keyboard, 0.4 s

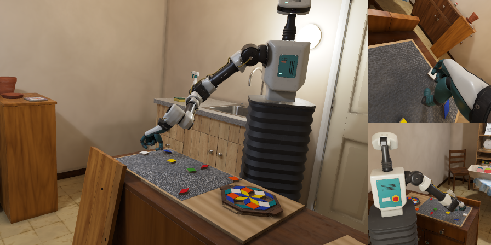R -128 449 1373, 0 100 -1, -92 0 40, 27, tips 16 18 106, 16 76 108, 7 43 74, -10 40 66, -21 39 60. Base. Camera 496, 1 21 98, 100 -7 0

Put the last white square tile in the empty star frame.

> a31 f18 w32 e9
